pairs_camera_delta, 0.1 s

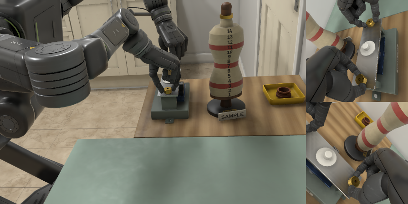R 40 -40 940, 10 87 49, 99 -15 7, 8, tips 16 32 124, 16 64 124, 6 45 62, -10 42 56, -22 42 51. L 60 -118 1075, 10 87 48, -45 -39 80, 7, tips 15 -32 124, 15 -64 126, 7 -45 63, -10 -43 56, -22 -42 51. Base. Camera 518, -10 -87 -48

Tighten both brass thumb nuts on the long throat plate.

R: position x=+1 y=+0 z=-2 rotation rx=+1.3 ry=+17.4 rz=+9.8 grip=-8 thumb thumb_x=+1 thumb_y=+14 thumb_z=-4 index index_x=+1 index_y=-9 index_z=-2 middle middle_x=+0 middle_y=-1 middle_z=+1 ring ring_x=-1 ring_y=+0 ring_z=+1 little little_x=+1 little_y=-1 little_z=+1 | L: position x=-1 y=+0 z=+0 rotation rx=+2.0 ry=+17.0 rz=+9.4 grip=-7 thumb thumb_x=+1 thumb_y=-12 thumb_z=-4 index index_x=+2 index_y=+15 index_z=-5 middle middle_x=+0 middle_y=+0 middle_z=+0 ring ring_x=+0 ring_y=+0 ring_z=+0 little little_x=+1 little_y=+1 little_z=+0 | base forward=+0 left=+0 turn_left=+0.0
